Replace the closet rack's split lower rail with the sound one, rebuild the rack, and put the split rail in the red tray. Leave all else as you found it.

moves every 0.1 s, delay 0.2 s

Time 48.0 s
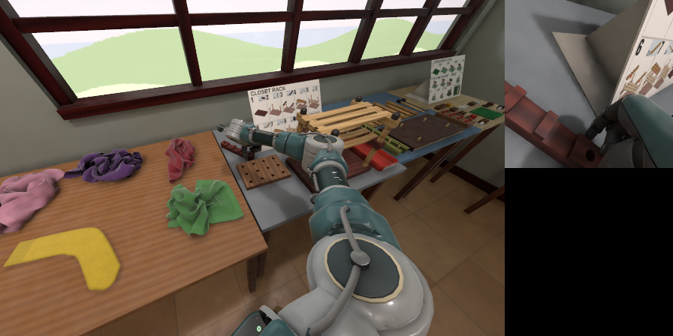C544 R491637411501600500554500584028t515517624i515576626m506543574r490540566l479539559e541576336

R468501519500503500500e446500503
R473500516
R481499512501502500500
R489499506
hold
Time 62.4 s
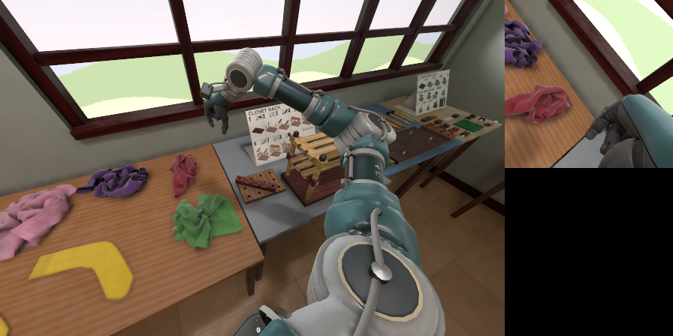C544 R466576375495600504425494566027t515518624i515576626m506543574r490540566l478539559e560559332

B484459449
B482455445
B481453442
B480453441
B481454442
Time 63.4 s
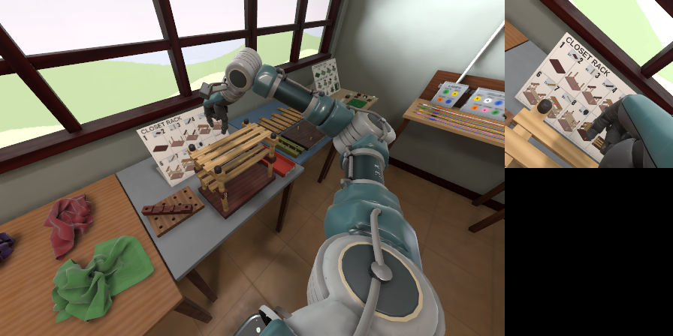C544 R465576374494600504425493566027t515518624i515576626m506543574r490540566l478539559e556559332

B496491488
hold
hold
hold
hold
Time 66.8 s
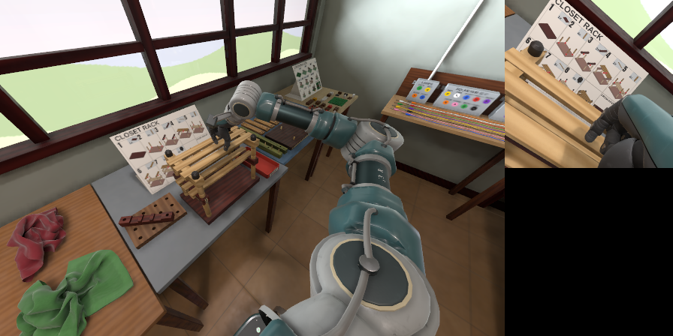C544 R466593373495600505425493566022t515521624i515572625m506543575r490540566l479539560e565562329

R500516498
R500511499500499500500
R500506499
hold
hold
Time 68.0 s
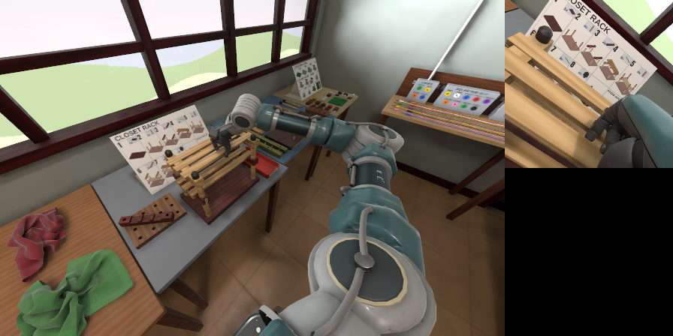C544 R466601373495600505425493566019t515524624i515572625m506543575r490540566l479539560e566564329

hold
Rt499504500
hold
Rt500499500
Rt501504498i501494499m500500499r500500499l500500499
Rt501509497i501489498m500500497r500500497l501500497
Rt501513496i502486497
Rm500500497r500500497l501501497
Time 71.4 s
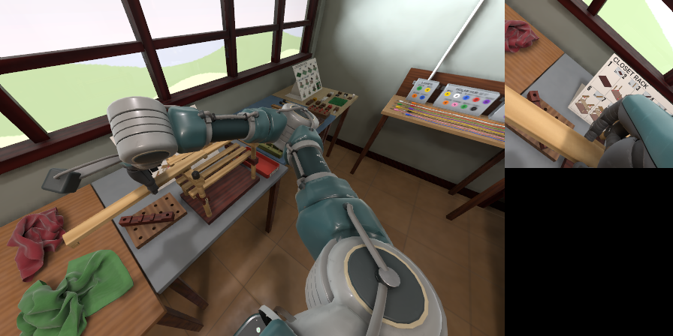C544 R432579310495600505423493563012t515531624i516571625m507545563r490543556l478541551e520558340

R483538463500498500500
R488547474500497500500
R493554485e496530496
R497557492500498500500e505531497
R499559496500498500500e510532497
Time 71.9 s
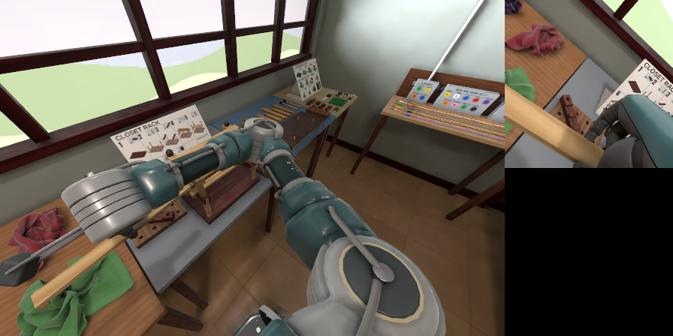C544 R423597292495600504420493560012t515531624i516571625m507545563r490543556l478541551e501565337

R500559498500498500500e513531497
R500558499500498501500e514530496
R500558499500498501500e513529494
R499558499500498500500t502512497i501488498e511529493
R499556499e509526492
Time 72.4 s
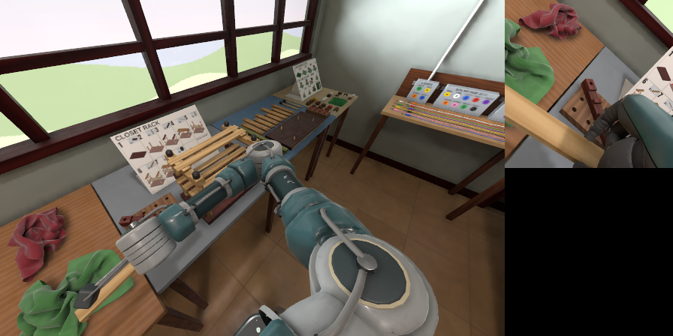C544 R423624291494600504418493557012t515531624i516571625m507545563r490543556l478541551e504580335

R500551498500499500500e507523492
R500541498e505518493
R500529499
R500517499
hold
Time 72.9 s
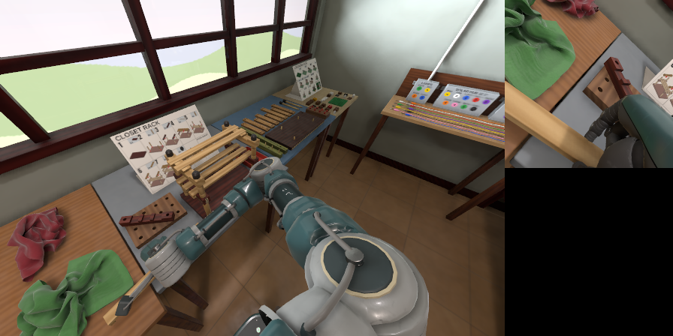C544 R422651291495600504417494555012t516531624i515571625m507545563r490543556l478541551e508593331

hold
hold
hold
hold
R499499500
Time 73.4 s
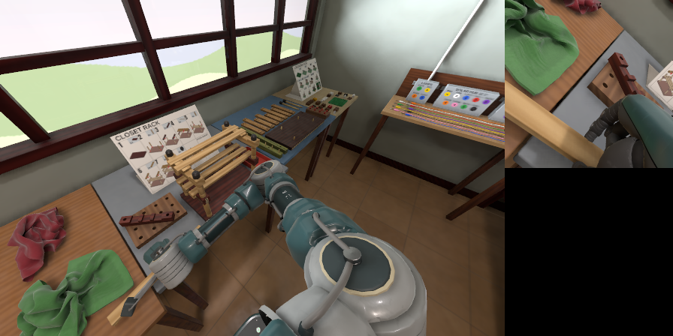C544 R422655291494600504417493555012t516531624i515571625m507545563r490543556l478541551e509595330

hold
hold
hold
R500500499
R500502499
R500504499500499500500
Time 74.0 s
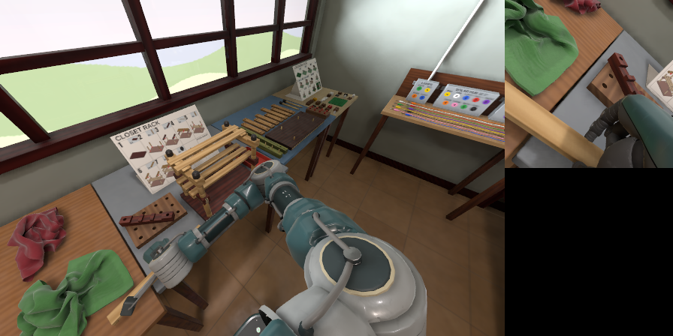C544 R422655292494600504417493555012t516531624i515571625m507545563r490543556l478541551e509595330

R500505499
R500505500501499500500
R500505500
R500505499501499500500
R500505499
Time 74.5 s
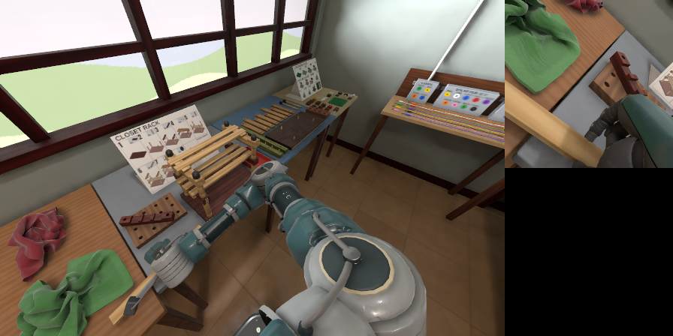C544 R422657292494600504416493554012t516531624i515571625m507545563r490543556l478541551e509596330

R500505499
R500505499
R500505499
R500504499
R500503499
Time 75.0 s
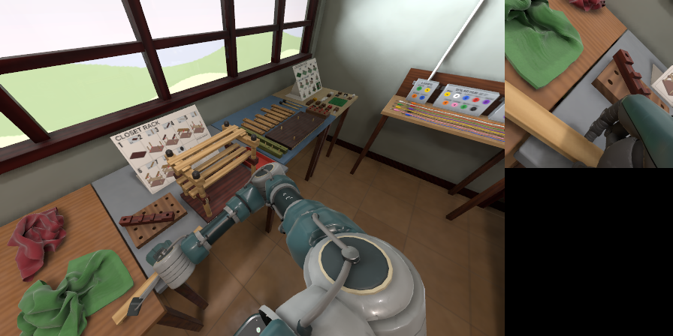C544 R422660292494600505416493553012t516531624i515571625m507545563r490543556l478541551e509597329

R500503498
R500503498
R500504499
R500503499
R500503499
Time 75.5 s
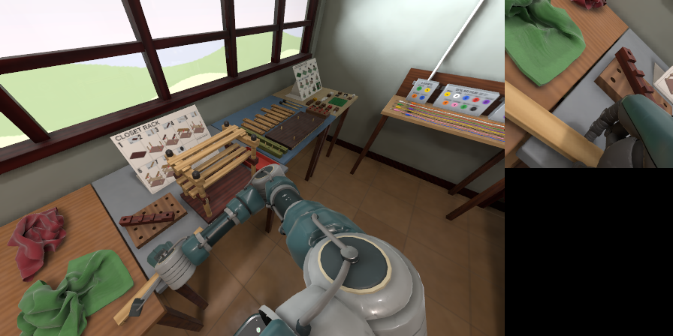C544 R422662292494600505416493553012t516531624i515571625m507545563r490543556l478541551e509598329

R500503499
R500504499t500511497e499498501
R500499499e501500500
R500499499e502501500
hold
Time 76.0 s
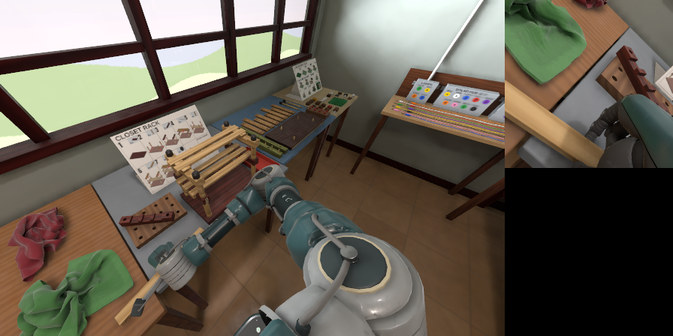C544 R422663292494600505416492553012t516531624i515571625m507545563r490543556l478541551e509598328

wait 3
Rt500509498i501490498
Rt500504499i500496499
Rt500499500i500501500
Rt500499500
Rt500498500i500502500
Rt500498500i500502500
Rt500498500i500502500
Rt500495500i500501500m500499503r500499502l500499501
Rt500495500i500499500m500499506r500497503l501497503
R499499499t500495500i500498500r500499505l501498505
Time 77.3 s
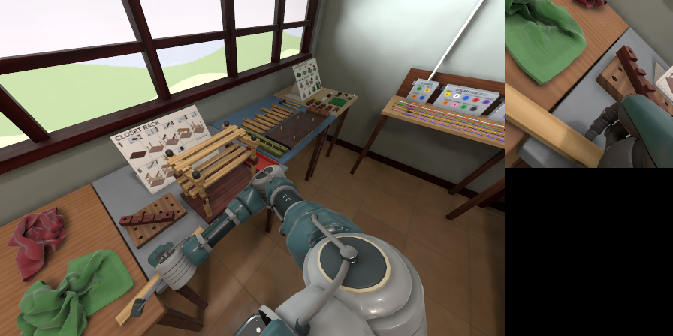C544 R422663292494600505416493553017t515527624i515574625m507545563r490543556l478541551e510599328

Rm500500506r500499503
Rm500500505r500501505
R499499499m500499505r500499505l500501503
R499496499
R500491499r500500502l500500503
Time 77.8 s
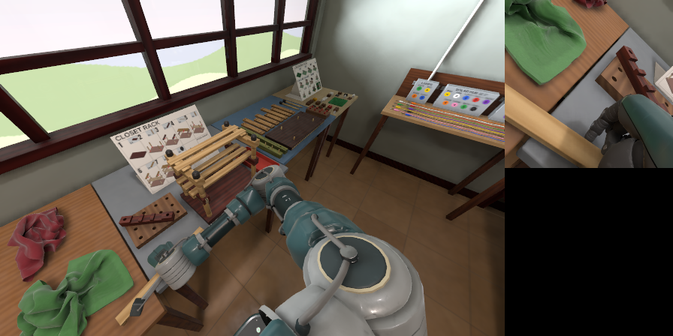C544 R422663292494600505416493553022t515522624i515573625m507544571r490541561l479539556e510599328

R501485500500499500500r500500501
R502478502
R505469507
R509461513e513475514
R513455518e518469516
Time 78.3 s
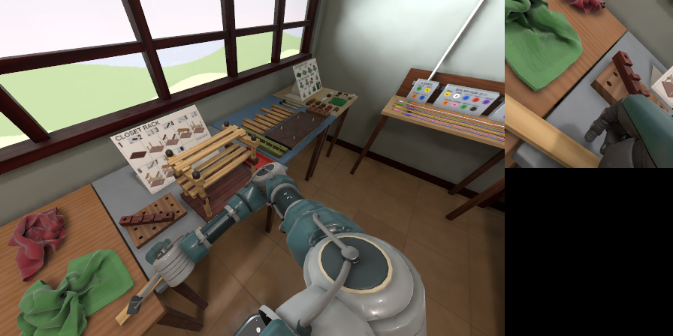C544 R422657293494600504415493553021t515522624i515573625m507543574r490540566l478539559e510596330

R515452521e522467515
R515451521e525468513
R515450521e526467511
R514450521e526466509
R515451522
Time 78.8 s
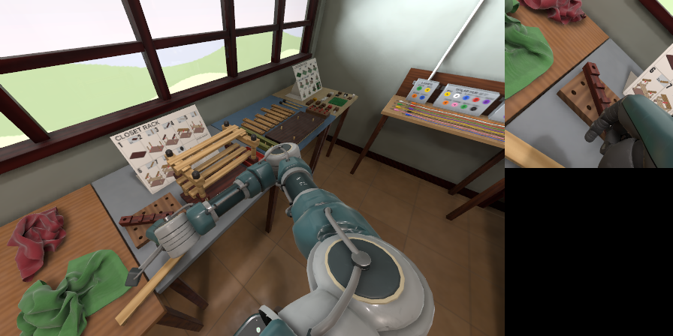C544 R427638301494600504416493553021t515522624i515573625m507543574r490540566l478539559e519582337

R515452524501501500500
R515453526501502500500
R515455528500503500500
R516457531500503500500
R517460534500503500500
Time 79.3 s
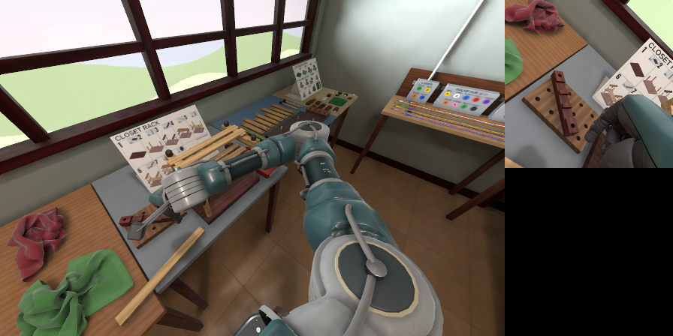C544 R435613313494600505416492554021t515522624i515573625m507543574r490540566l478539559e533567339

R517463537500503500500e530481494
R516467541500504500500
R516471544500504500500
R516477547500503500500
R517482549500503500500
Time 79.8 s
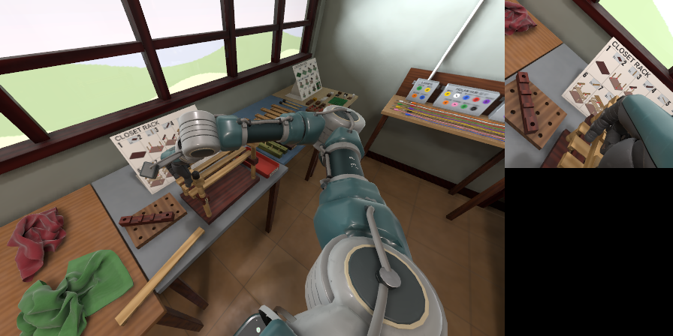C544 R444591333494600505420492559021t515522624i515573625m507543574r490540566l478539559e547557337

R516487551500504500500
R516493551500504500500
R514501551501503500500
R513508551501502500500
R510514545501502500500e503502500
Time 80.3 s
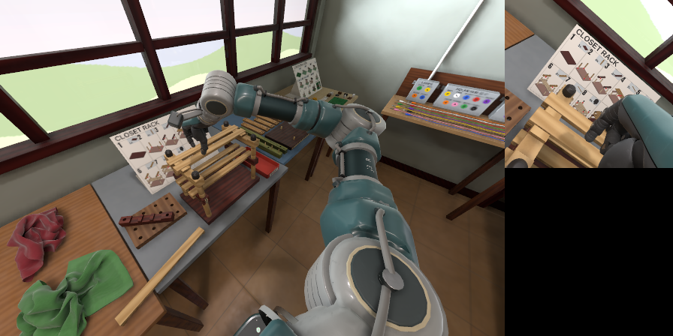C544 R452583358494600504423493564021t515522624i515573625m507543574r490540566l478539559e555556334

R507517536
R504517522
R502516510
R501510502
hold
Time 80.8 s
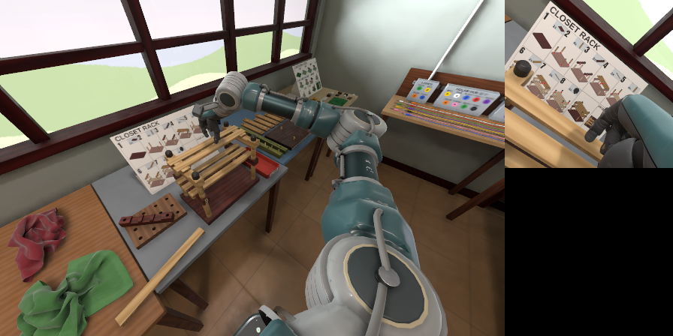C544 R457590379495600504425493566021t515522624i515573625m507543574r490540566l478539559e556558334

hold
R499499498
hold
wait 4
R500504498
R501509497
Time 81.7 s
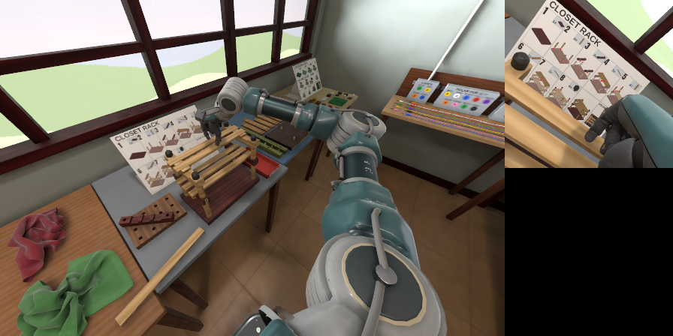C544 R457593380495600505425493566021t515522624i515573625m507543574r490540566l478539559e556559334

R501515497
R501517498499500500500
R500516498
R501511498
R501505498
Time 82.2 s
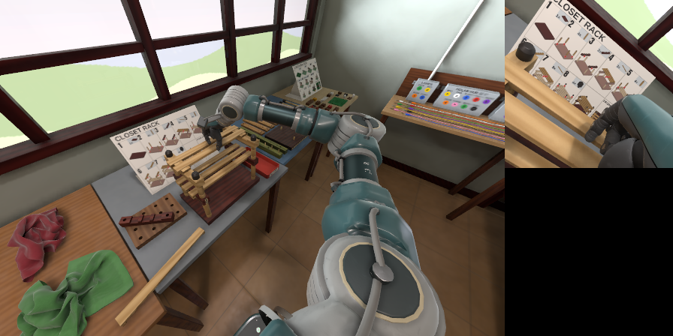C544 R458599380494600504425493566021t515522624i515573625m507543574r490540566l478539559e557560333

hold
hold
Rt500505500i500501500
hold
hold
Rt500504500
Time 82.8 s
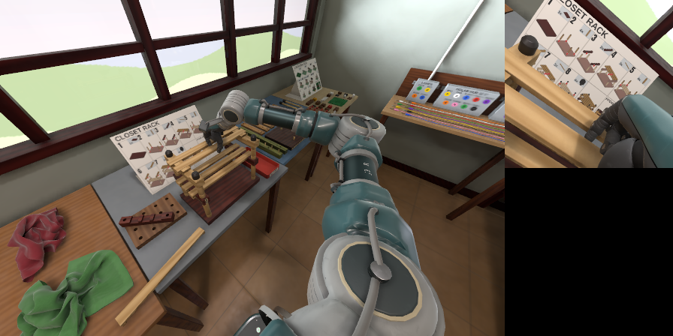C544 R458601380494600504425493566019t515524624i515572625m507543574r490540566l478539559e557561333

hold
Rt500503500
Rt500503500
Rt500503500
Rt500501500i500499500
R499500499t500505498i500493499m500500499r500500499l500500499
Rt501511497i501488498m500500497r500500497l501500497
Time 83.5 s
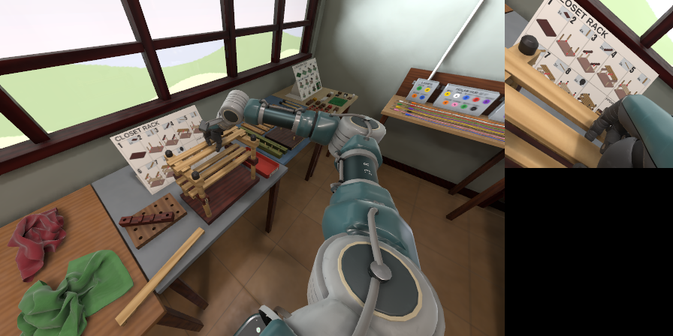C544 R458601380494600504425493566013t515530624i515573625m507543574r490540566l478539559e557561333

Rt501513496i502487497
Rt501513496i502487497m500500497r500500497
Rm500500497r500500497l501500498
R500499498m500500497l500500498
Rm500500497r500500497l500500498
Rm500500497r500500497l500500498
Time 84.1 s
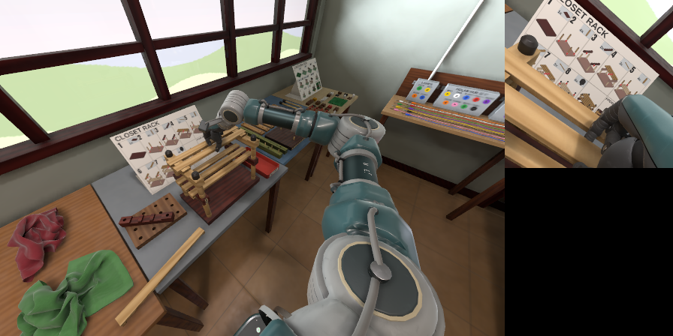C544 R458601380495600504425493566011t515531624i516570625m507543570r490540562l479539556e557561333

hold
R500496498m500500497r500501497l500501498
R500492498
R500484498
R499476497m500501498r499501499l500501499
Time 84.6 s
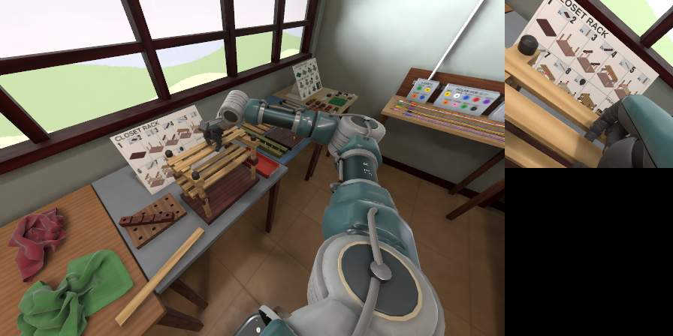C544 R458601380495600504425493566011t515531624i516570625m507543566r490540558l479540553e557561333

R496470492
R492469484
R486472472m500501500r500502499l500501499
R480477461
R475484452500500499500
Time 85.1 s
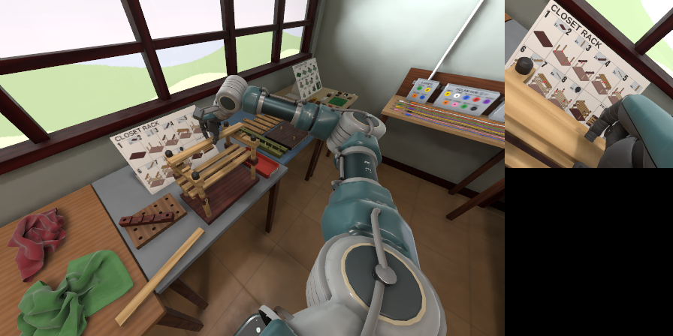C544 R456590377494600504425493566012t515531624i516570625m507544563r490542556l478541551e555558334

R473491448
R472496447
R472499447
R472499448
R473499447
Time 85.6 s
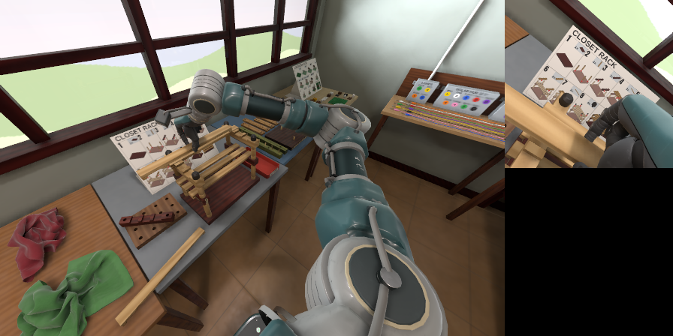C544 R445583355495600504425493566012t515531624i516570625m507545563r490543556l478542550e547557337

R473498447
R472498447e461482503
R472498448
R473498448
R474502448
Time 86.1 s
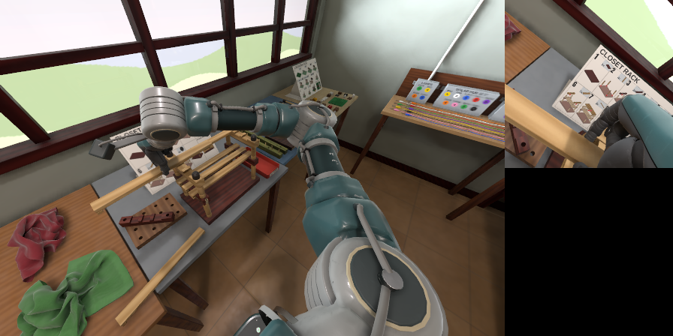C544 R431582329495600504425493566012t515531624i516570625m507545563r490543556l478542550e528554340

R475507450500499500500
R480517455500498500500
R486528462500497500500e469510493
R493539472500496500500e482518496
R500548481500496500500
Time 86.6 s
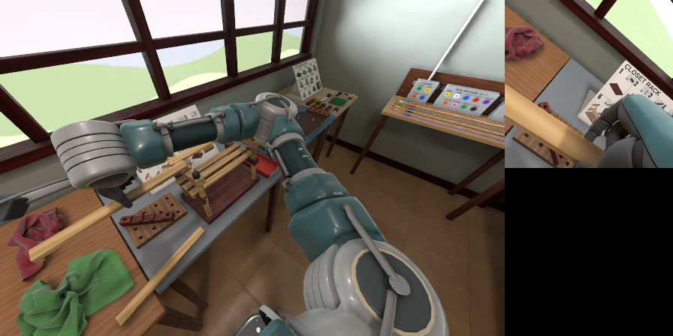C544 R418585305495600504424493565012t515531624i516570625m507545563r490543556l478542550e505551338

R505555488499496500500e503532500
R507558491499496501500e508532500
R507557493500496501500e508530499
R508556493500496500500
R508557492500497500500
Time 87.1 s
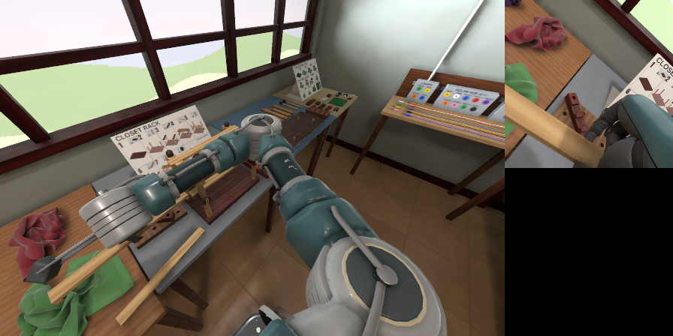C544 R418610296494600504420493560012t515531624i516570625m507545563r490543556l478542550e501564337

R507557493500497500500e508533495
R507554493500497500500e508529495
R506548494e507525495
R505539495500499501500e505520495
R502529497
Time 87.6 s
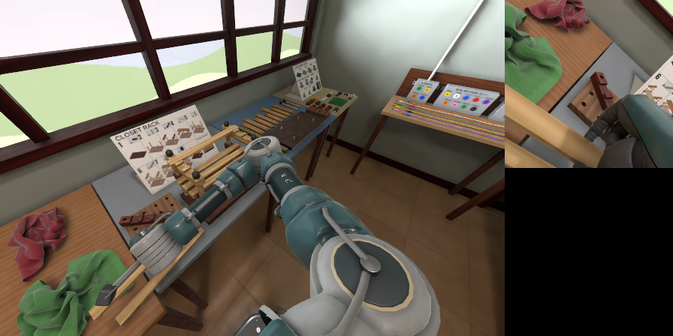C544 R421638293494600503416493555012t515531624i516570625m507545563r490543556l478542550e505579335

R501517498
hold
hold
R500499499t502513496
hold
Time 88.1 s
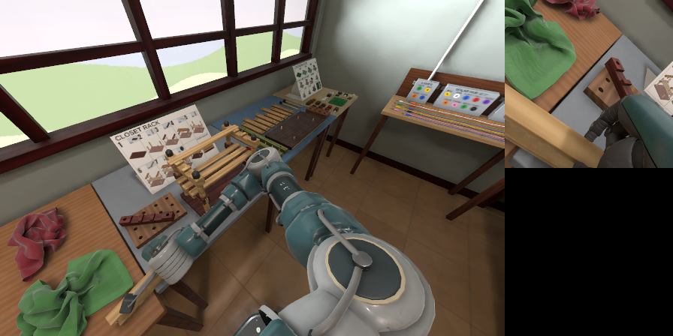C544 R423651292493600503416493554012t515531624i516570625m507545563r490543556l478542550e506586333

hold
hold
R500500499
hold
hold
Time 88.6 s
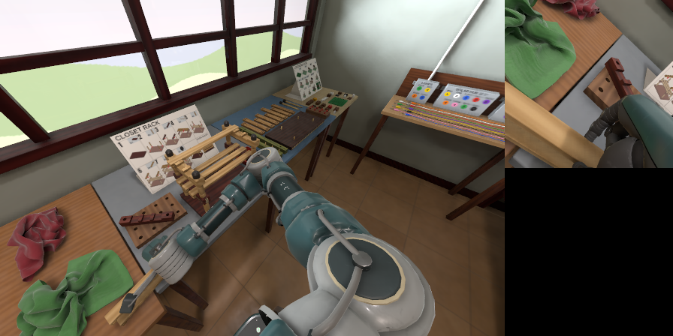C544 R423651292493600503416493554012t516531624i516570625m507545563r490543556l478542550e506586333

R499504500501499500500
R499508501502498500500
R499511500
R499510499
R500509498
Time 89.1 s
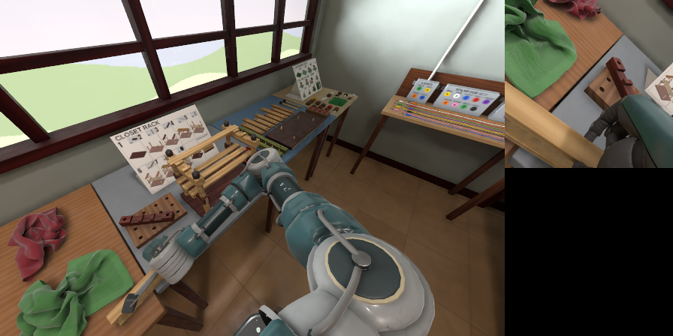C544 R422652293493600504416492553012t516531624i516570625m507545563r490543556l478542550e506587333

R500508498
R500507499
R499505499
R500503499
hold
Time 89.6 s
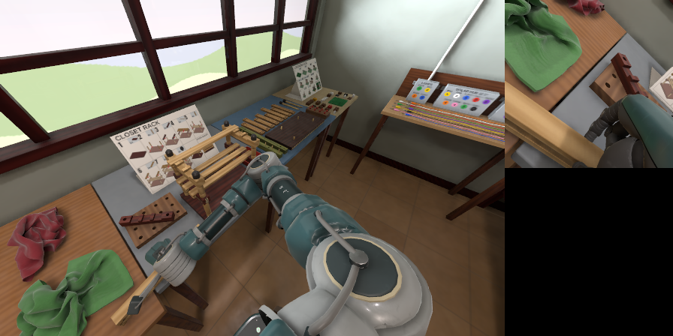C544 R422658293493600505415492552012t516531624i516570625m507545563r490543556l478542550e506590332

R501501499
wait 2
Rt501509498i501490498
R500501499t500503499i500497499
Rt500499500i500501500
Rt500499500i500501500
Rt500498500i500501500
Ri500501500
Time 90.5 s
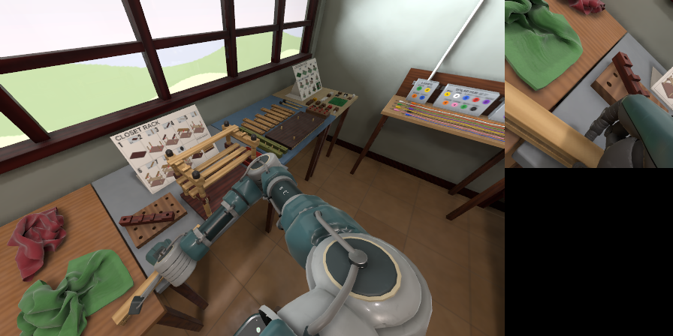C544 R422659293493600505415492552014t516530624i515572625m507545563r490543556l478542550e506590332

R499499499
hold
Rt500495500m500499505r500499502l500499501
R499499499i500499500
R499498499i500498500m500499505l501497503
R499495499t500497500m500499505r500498506l500499504
R500490499m500500505l501499503e499492503
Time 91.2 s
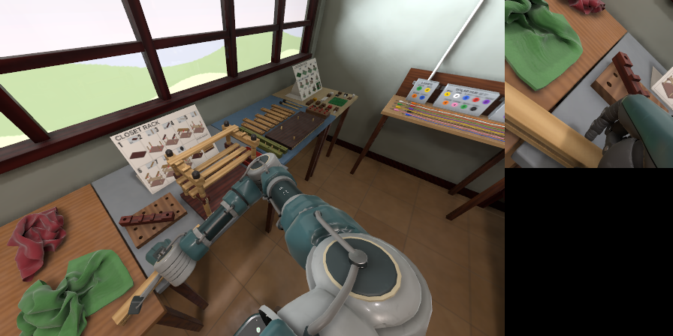C544 R422659293493600505415492552019t516524624i515573625m507544567r490542557l478541551e506590332

R500483501t499498501m500500504r500499503l501500502e500487505
R499475505m500500503r500500502l500501503
R498467513i500501500r500500502l500500503
R497459523l500500503
R498454530r500500502e517465513
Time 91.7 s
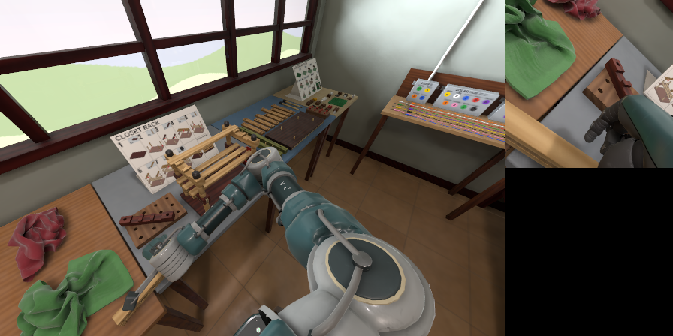C544 R422653294493600505415492552021t515521624i515572625m507543573r490541562l479540556e506586333

R499453532r500500502e519463512
R500453534l501500501e522464510
R502454535e523466507
R504454537l500499501e526470505
R506456538e527473503
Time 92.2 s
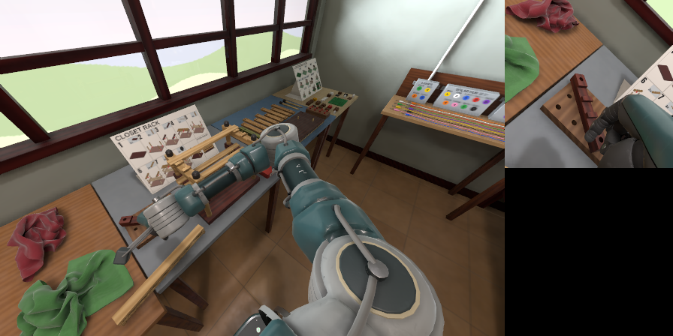C544 R421628310493600505415492552022t515521625i515573625m507543574r490540566l479540559e514570339

R508458539500501500500
R509459540500502500500
R511460541500503500500
R513462542500504499500
R515464543500504499500
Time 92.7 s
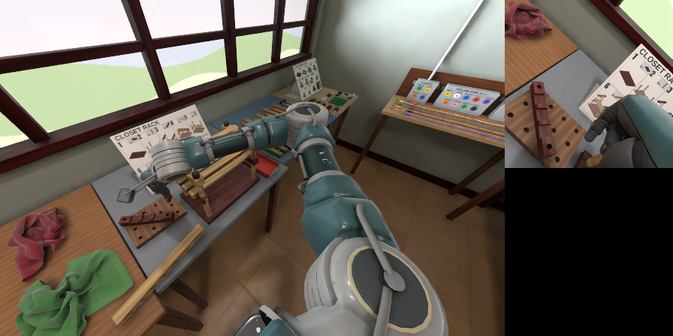C544 R424608328493600504416492553022t515521625i515573625m507543574r490540566l478539560e527556340

R515465544500504500500e521488497
R517469545500504500500e520488496
R518473547501504500500
R521479549501504500500
R522483550500504500500
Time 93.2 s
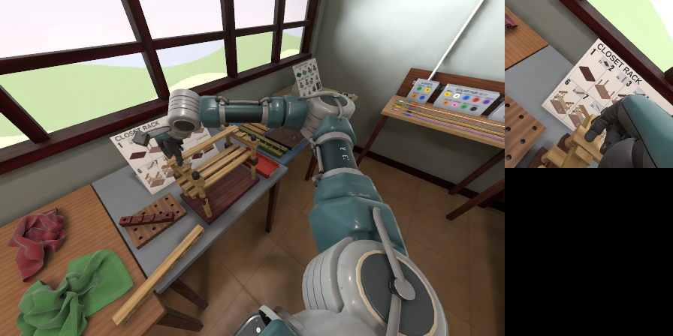C544 R432591351494600504420493559022t515521625i515573625m507543574r490540566l478539560e538550339

R524493550500504500500
R525502549500503500500e511503498
R524510543501503500500
R520515534
R513518521
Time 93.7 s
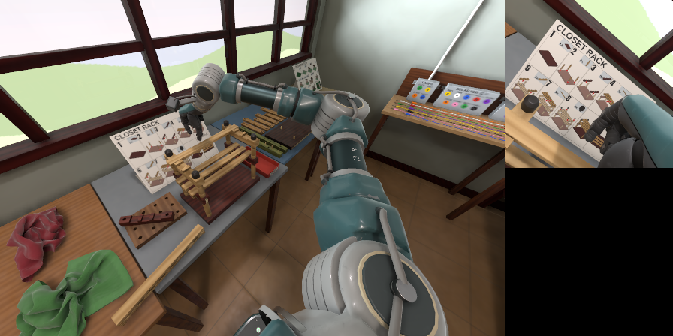C544 R443584377494600504423493564022t515521625i515573625m507543574r490540566l478539560e544549337

R507515510500501500500
R502509502
hold
hold
R500499498
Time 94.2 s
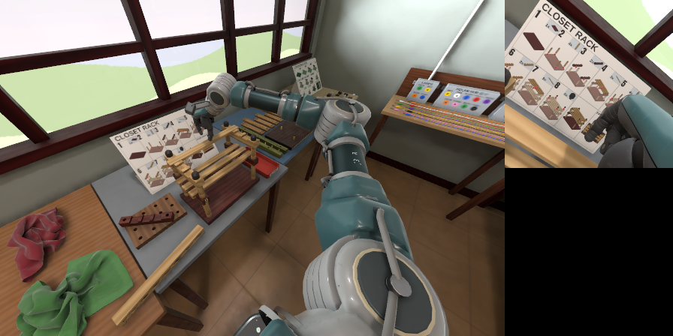C544 R449592388495600504425493566022t515521625i515573625m507543574r490540566l478539560e547553337

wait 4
R500499497
hold
hold
hold
R500504499
R500509499
R501515498
